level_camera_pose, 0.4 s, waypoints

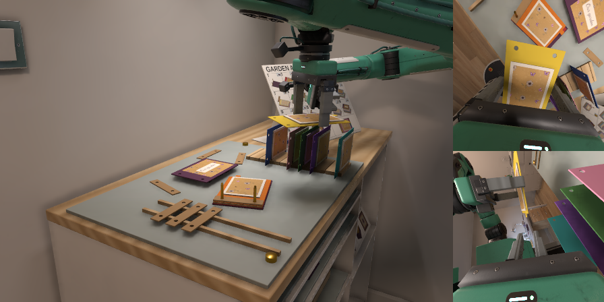R 272 143 905, 12 26 -96, -5 97 25, 22. L 187 154 784, 0 100 1, -29 -1 96, 104. Base. Camera 335, 0 29 96, 100 0 0
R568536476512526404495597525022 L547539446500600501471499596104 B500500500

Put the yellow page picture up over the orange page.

R568540482529560425476580554022 L532549445500600501434499575098
